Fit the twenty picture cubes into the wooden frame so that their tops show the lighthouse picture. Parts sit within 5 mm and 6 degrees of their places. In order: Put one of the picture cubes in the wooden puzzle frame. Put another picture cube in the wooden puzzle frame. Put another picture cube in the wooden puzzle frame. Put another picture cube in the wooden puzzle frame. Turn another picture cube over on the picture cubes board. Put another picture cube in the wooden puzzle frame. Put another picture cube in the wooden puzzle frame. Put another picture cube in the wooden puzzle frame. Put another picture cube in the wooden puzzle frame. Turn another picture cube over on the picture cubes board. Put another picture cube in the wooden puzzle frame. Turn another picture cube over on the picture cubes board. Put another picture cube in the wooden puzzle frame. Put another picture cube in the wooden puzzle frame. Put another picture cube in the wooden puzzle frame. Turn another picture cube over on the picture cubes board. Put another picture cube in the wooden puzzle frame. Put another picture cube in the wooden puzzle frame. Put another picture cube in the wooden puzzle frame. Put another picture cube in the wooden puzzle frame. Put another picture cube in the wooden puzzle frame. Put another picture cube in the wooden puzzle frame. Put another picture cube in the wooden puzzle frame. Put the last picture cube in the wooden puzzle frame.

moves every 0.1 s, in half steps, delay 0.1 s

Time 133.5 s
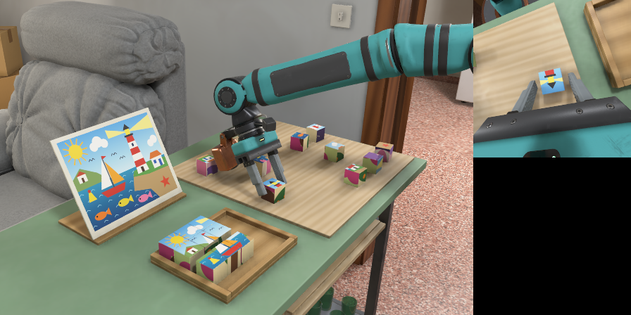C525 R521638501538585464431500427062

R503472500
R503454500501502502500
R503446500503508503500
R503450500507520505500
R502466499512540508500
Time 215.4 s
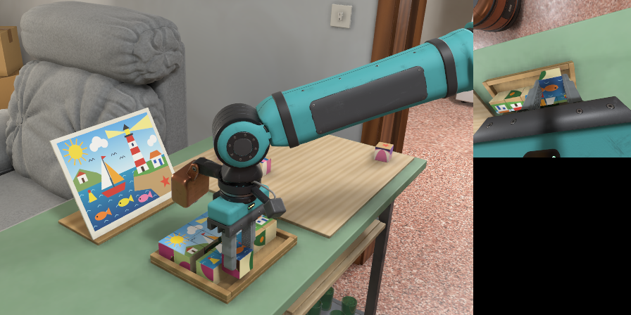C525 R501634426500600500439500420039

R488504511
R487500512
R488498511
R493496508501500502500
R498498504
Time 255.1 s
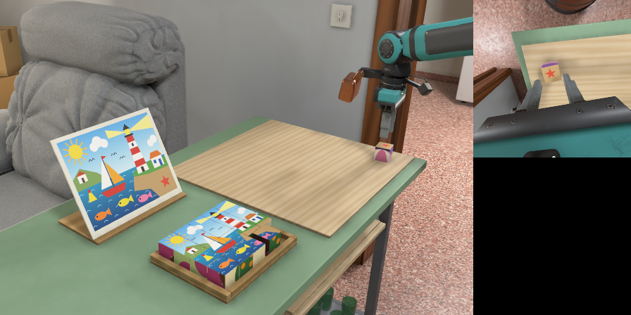C525 R601627559500600499451499413043

R502510499
hold
hold
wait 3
R498498497
hold
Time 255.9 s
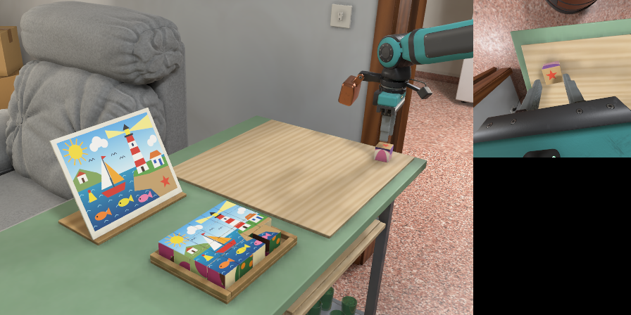C525 R601628559500600500451500413043

hold
R500498496
hold
R501498497
hold
R502500499500500500519
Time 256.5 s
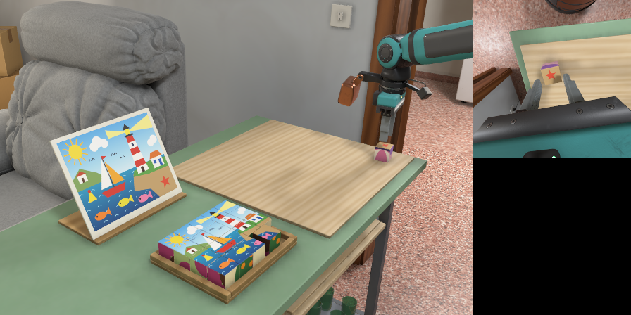C525 R600629558500600500451500413043

R501506497
R501514497
R501526497
R499532498
R500528500
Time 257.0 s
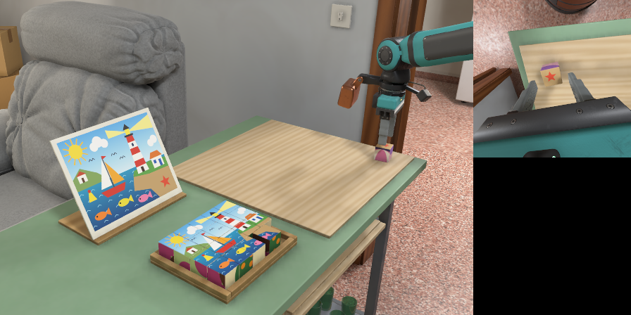C525 R600632558500600499451499413062

R501518497
R501508497
R501502497
hold
hold
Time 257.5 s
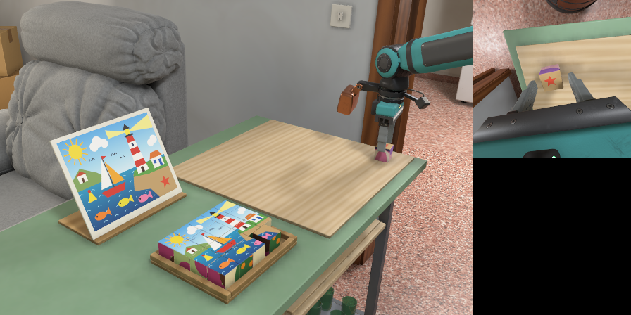C525 R600635558500600499451499413062

hold
R502498499502500499472
hold
hold
hold
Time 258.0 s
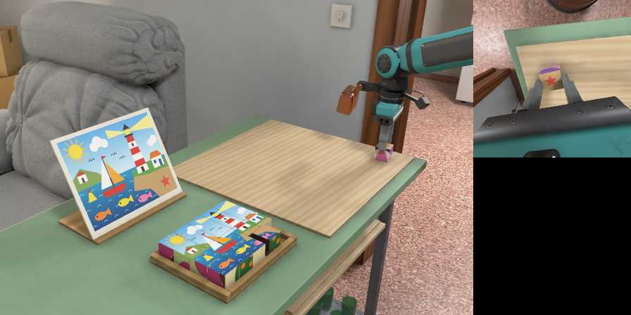C525 R600635559500600500451500413039

hold
R501498497500500500494
R501492497
R501484497
R498462497
R497432495500496500500
R486410480500484500500
R469402458500466500500
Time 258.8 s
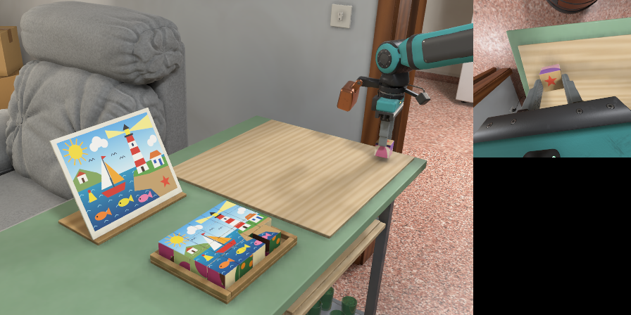C525 R600629558500600500452500412039

R446416429500442500500
R425442401498418501500
R409468382498400501500
R401486372498392500500
R397494367498388500500
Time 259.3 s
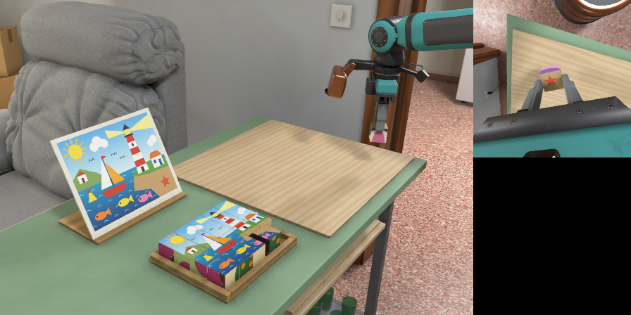C525 R587616542501600501498501400039

R396498364498386502500
R396500365498386502500
R396500365497386501500
R397500364497386501500
R396500365497384500500
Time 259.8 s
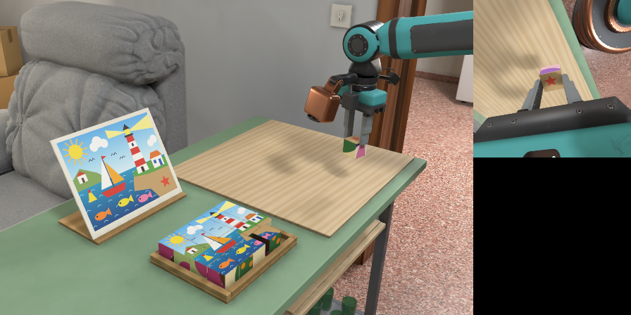C525 R566615516501600501570500428039

R397500364497384500500
R396498364498384501500
R395498364498386501500
R396500365498386500500
R398500365498386500500
